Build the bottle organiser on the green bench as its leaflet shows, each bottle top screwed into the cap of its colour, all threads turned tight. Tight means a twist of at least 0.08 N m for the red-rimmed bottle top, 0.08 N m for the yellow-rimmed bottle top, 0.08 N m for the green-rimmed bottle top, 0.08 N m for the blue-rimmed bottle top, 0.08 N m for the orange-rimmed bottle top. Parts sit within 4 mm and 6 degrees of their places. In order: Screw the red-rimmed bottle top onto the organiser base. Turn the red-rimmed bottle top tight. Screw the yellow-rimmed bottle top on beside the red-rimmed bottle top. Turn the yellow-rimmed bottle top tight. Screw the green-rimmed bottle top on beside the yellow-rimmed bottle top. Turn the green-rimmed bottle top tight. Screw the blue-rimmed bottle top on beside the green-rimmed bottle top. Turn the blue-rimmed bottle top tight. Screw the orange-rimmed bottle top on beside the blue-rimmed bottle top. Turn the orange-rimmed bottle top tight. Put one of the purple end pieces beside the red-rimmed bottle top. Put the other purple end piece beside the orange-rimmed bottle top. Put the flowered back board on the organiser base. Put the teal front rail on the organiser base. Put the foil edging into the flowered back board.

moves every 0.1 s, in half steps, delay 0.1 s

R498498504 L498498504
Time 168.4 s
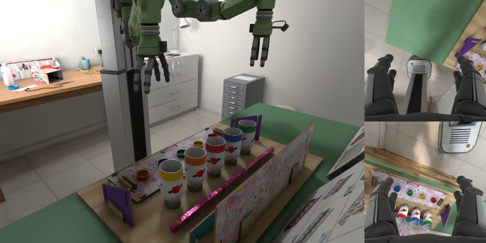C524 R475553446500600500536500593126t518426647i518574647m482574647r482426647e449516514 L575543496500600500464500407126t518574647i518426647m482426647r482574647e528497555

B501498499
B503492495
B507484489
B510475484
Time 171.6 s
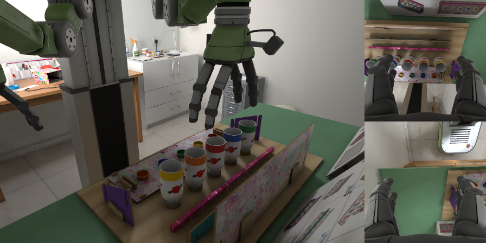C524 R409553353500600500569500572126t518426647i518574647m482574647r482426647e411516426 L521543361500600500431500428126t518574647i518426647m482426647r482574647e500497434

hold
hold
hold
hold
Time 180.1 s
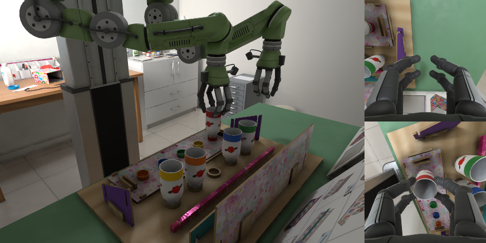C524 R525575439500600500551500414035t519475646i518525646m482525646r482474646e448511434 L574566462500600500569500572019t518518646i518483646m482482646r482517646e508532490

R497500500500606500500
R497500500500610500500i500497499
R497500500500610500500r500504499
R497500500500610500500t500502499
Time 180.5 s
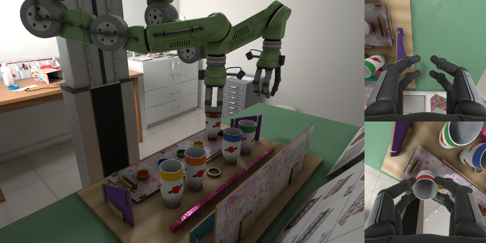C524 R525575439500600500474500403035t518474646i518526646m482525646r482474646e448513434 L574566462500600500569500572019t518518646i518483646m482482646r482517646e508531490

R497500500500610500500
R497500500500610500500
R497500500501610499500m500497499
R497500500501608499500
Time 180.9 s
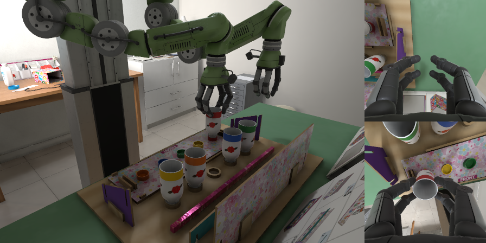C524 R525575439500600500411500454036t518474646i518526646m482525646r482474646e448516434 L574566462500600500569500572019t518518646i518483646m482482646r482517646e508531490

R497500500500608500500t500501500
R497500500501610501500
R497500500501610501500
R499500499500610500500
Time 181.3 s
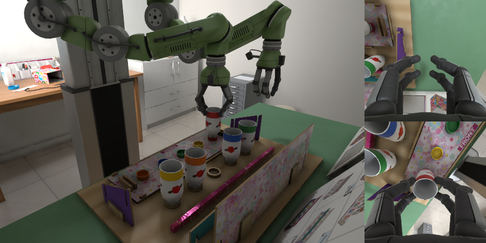C524 R525575439500600501406500535036t519474646i518526646m482525646r482474646e448520434 L574566462500600500569500572019t518518646i518483646m482482646r482517646e508531490

R497500500500608500500
R497500500500610500500
R497500500501610501500
R497500500501608501500
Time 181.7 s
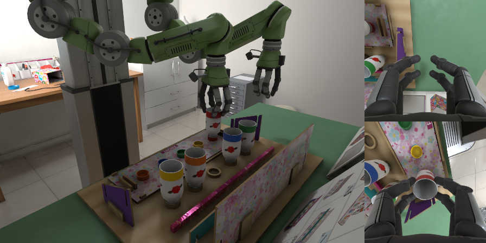C524 R525575439500600500463500593036t519474646i518526646m482526646r482474646e448523434 L574566462500600500569500572019t518518646i518483646m482482646r482517646e508531490

R497500500500608500500
R497500500500610500500
R497500500500610500500e503506500
R497500500500608500500
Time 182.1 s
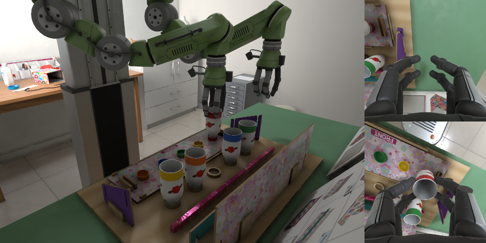C524 R525575439500600500544500590036t519474646i518526646m482525646r482474646e449526434 L574566462500600500569500572019t518518646i518483646m482482646r482517646e508531490

R497500500501610499500
R497500500501610499500
R497500500501610501500
R497500500501606501500i500498500m500498500r500503500
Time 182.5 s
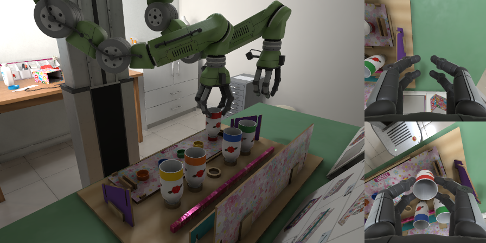C524 R525575439500600500596500528036t519474646i518526646m482526646r482474646e449528434 L574566462500600500569500572019t518518646i518483646m482482646r482517646e508531490

R497500500500596500500t500501500i500499500m500499500r500501500
R497500500500582500500t500499500i500501500m500501500r500499500
R497500500501562499500t500498500i500501500m500501500r500499500
R497500500501542499500t500498500i500502500m500502500r500498500
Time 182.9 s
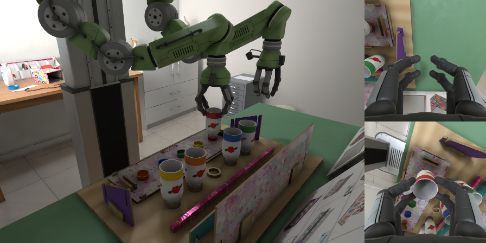C524 R525575439500600500592500461038t519473646i518527646m482527646r482473646e450530434 L574566462500600500569500572019t518518646i518483646m482482646r482517646e508531490

R497498500500526500500t500497500i500503500m500502500r500497500
R497496500t500496500i500504500m500504500r500496500
R497496500499464499500
R497496500499418499500m500503500r500497500
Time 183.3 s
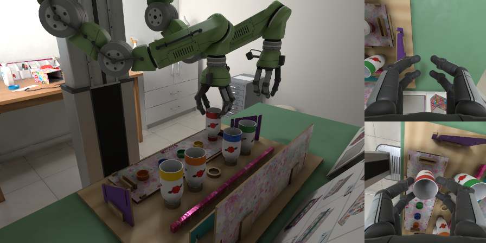C524 R525575439500600500587500450045t519469646i518530646m482530646r482470647e450530434 L574566462500600500569500572019t518518646i518483646m482482646r482517646e508531490

R497496500500400500500t500499500i500502500
R497498500500396500500
R497498500500396500500m500501500e497486500
R497498500500396500500
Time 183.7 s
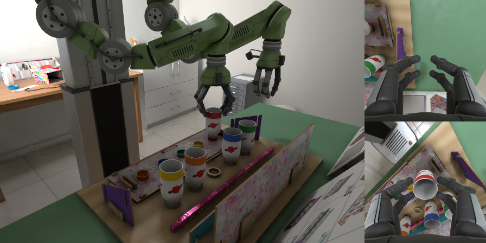C524 R525575439500600500597500523048t519468646i518532646m482532646r482468647e450529434 L574566462500600500569500572019t518518646i518483646m482482646r482517646e508531490

R497500500500396500500
R496500499499396499500
R497498500499398499500
R497498500500398500500
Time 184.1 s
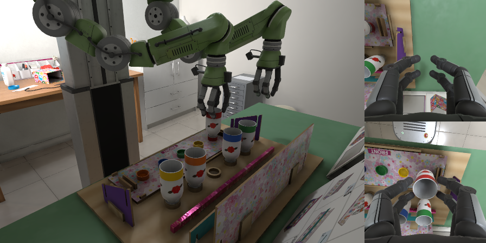C524 R525575439500600500552500585048t519468646i518532646m482532646r482468647e449526434 L574566462500600500569500572019t518518646i518483646m482482646r482517646e508531490

R497498500500396500500
R497498500500396500500
R497498500500396500500
R497498500499396499500
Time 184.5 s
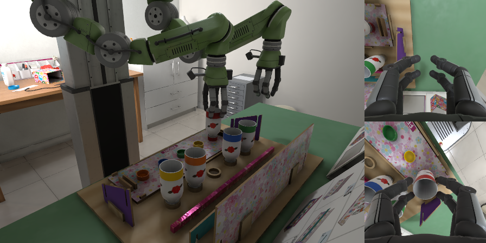C524 R525575439500600500476500597048t519468646i518532646m482532646r482468647e449524434 L574566462500600500569500572019t518518646i518483646m482482646r482517646e508531490

R497500500499396499500
R496500501500396500500
R497498500500396500500
R497498500500396500500
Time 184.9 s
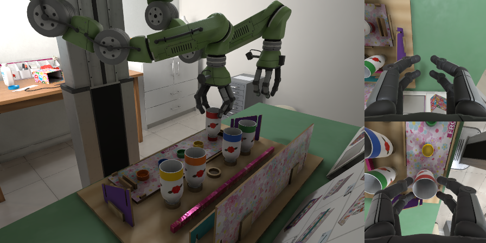C524 R525575439500600500414500551048t519468646i518532646m482532646r482468647e449522434 L574566462500600500569500572019t518518646i518483646m482482646r482517646e508531490

R497498500500396497500
R497498500500398497500
R496498499500396500500
R497500500500396500500t500502500i500498500m500498500r500503500
